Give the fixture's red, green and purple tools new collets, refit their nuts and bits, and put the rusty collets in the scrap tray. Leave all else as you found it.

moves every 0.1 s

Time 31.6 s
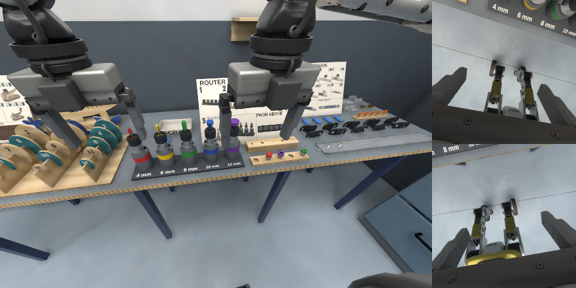C542 R518550303500600500598500520110e589506301 L447551305500600500598500521110e389509263

hold
B505500504
B516500513
B532501525
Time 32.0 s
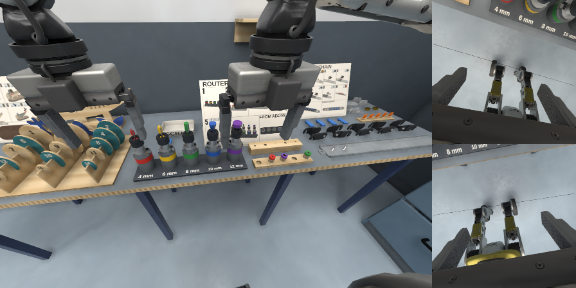C541 R517550304500600500598500520110e588507302 L447551306500600500598500521110e389509264

B546501535
R498501503 B555502543
L499501501 B558502545
B555502544
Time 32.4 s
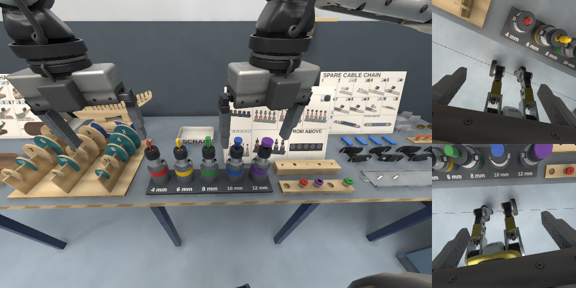C542 R517550304500600500598500520110e590506297 L447551305500600500598500521110e390509262

B548502538
B536502529
B520501516
R501499497
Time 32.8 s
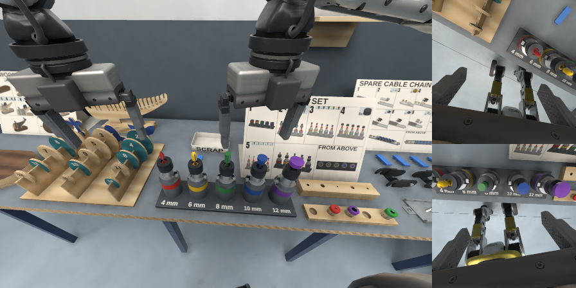C542 R517550303500600499598500520110e589506300 L447552305500600500598500521110e390509263

R502499497 L502498497
hold
hold
hold
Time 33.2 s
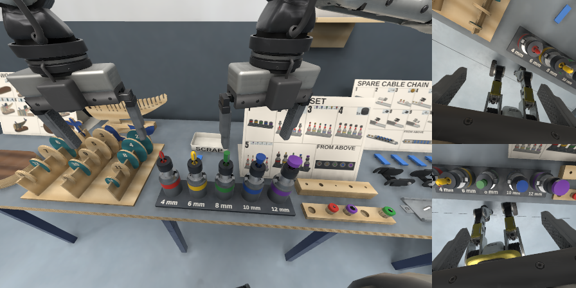C542 R518550303500600500598500520110e589506301 L447551305500600500598500521110e389509263

hold
hold
R502506507500504500460 L508506508500504500460
R503513515500508500460 L517513516500509500460
R506520522500511500470 L527520524500514500460
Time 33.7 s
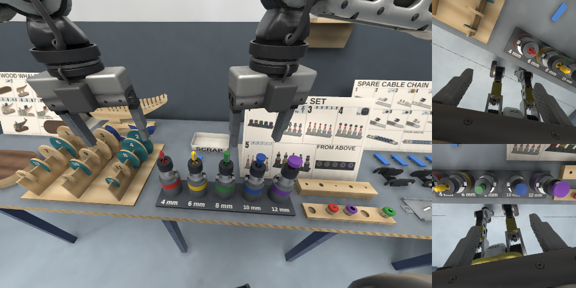C541 R518552306500600500599500515070e589508302 L450554309500600500599500515077e392509267

R507524525500513500500 L530522528500516500460
R505522520500511501500 L527520524500514500468
R503518513501507500500 L520515518501510500500
R501510506501503500500 L510508509501506500500
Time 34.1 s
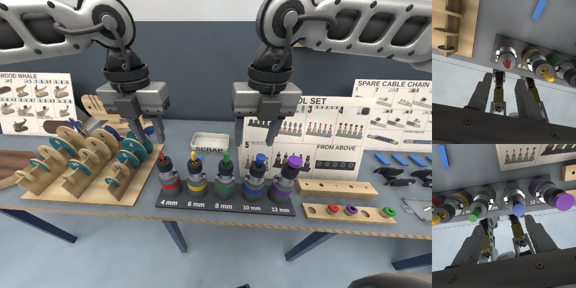C542 R520562314500600500600500500062e591513302 L461562318500600500600500495036e402513278

L503502503
R500500500
hold
R500500500500504500500 L500501500
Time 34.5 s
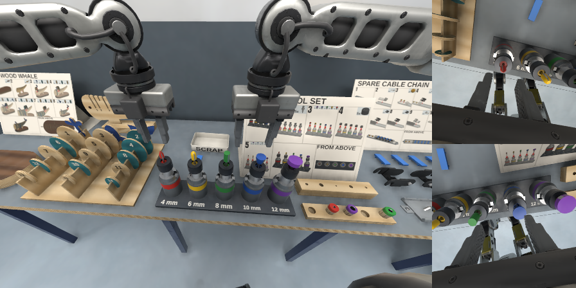C542 R520562315500600500600500499062e591514303 L462563319500600500600500493036e403513279

R500500500500523500500e500495498 L499510500
R500500500500543500500 L499520500
R500500500500553500500e500490496 L499526500e497509501
R500500500500555500500 L499528500e497509501
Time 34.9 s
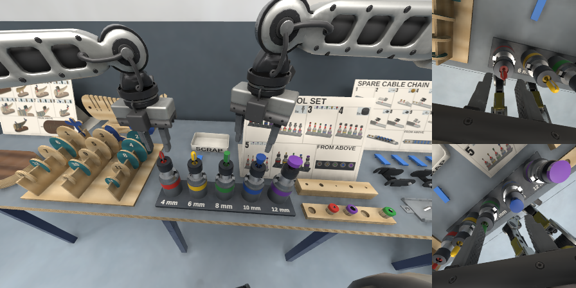C542 R521562315500600500581500441062e591511301 L462571319500600500600500493036e402516279

R500500500500556500500 L499524500
R499500500500556501500 L500517500
R500500500500556501500e500491495 L500509500
R500499500500555500500
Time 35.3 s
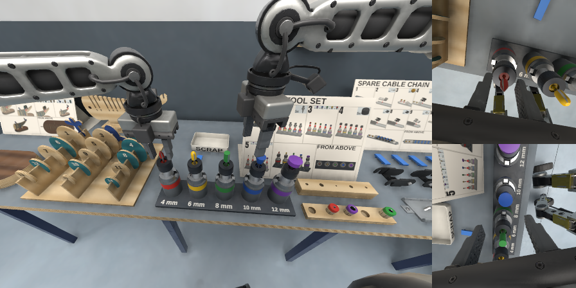C542 R520562315500600500511500401062e591507300 L461577319500600500600500493036e401519280

R500500499500555500500
R500500500500552500500e499491496
R500500500500533500500
R500500500500513500500
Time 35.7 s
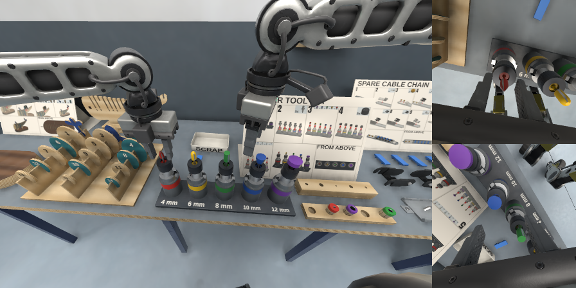C541 R520562315500600500454500411062e590504298 L461577319500600500600500493036e401519280

R500500500
L500500500500500500464
hold
hold
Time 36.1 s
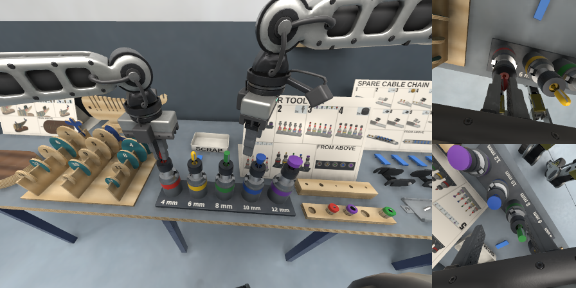C542 R520562315500600500453500412062e590504298 L461577319500600500600500493010e401519280

hold
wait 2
R500500500500521500500 L500488500
R500500500500543500500e499491495 L500475500
R500500500500553501500 L500462500
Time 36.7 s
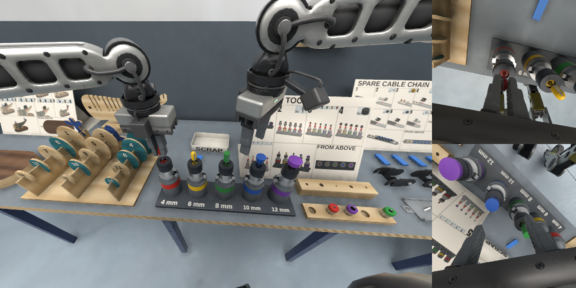C542 R520562315500600500436500423062e590502297 L461574319500600500600500493010e401517279

R500500500500554500500 L498455501
R500500500500554500500e497488494 L488456505500498500500
R500500500500554500500 L477464510500497500500
R500500500500553500500 L465478516500496500500
